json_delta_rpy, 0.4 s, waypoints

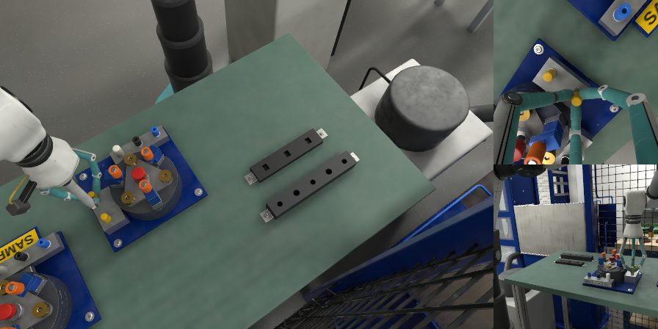R 206 -560 69, 3 0 -100, -96 29 -3, 9, tips 0 -9 198, 10 6 199, -10 6 198. Base. Camera 593 -598 742, -21 35 -91, 86 51 -1

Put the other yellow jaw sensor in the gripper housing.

{"arm": {"position": {"x": 0.6, "y": -0.9, "z": -10.6}, "rotation": {"roll": 0.0, "pitch": -0.1, "yaw": 0.0}, "grip": 0.00, "thumb": {"thumb_x": 0.0, "thumb_y": 7.6, "thumb_z": -2.4}, "index": {"index_x": -12.7, "index_y": -6.5, "index_z": -5.0}, "middle": {"middle_x": 12.0, "middle_y": -7.1, "middle_z": -5.0}}}
